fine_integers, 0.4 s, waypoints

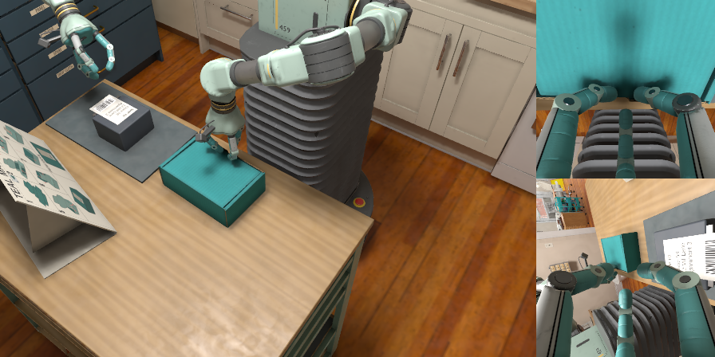R 495 -363 224, 27 79 -54, -63 -28 -73, 33, tips 0 -25 147, 21 12 146, -22 13 147. L 429 0 85, 1 0 -100, 49 -87 1, 25, tips 0 20 145, 18 -10 145, -19 -11 147. Base. Camera 1082 609 1031, -52 -38 -77, -58 81 -1
49483,-36299,22435,-19526,8955,1130,3336,0,-2477,14674,2117,1210,14645,-2151,1252,14694,42895,19,8490,30332,8023,116,2547,0,1985,14506,1759,-1014,14528,-1923,-1080,14652,0,0,0

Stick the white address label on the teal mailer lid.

49184,-47342,24033,-21419,2423,-3421,3306,0,-2477,14679,2151,1225,14660,-2160,1265,14702,42962,86,12428,30206,8428,-52,3143,0,2349,14634,2067,-1178,14711,-1983,-1135,14685,0,-2,0
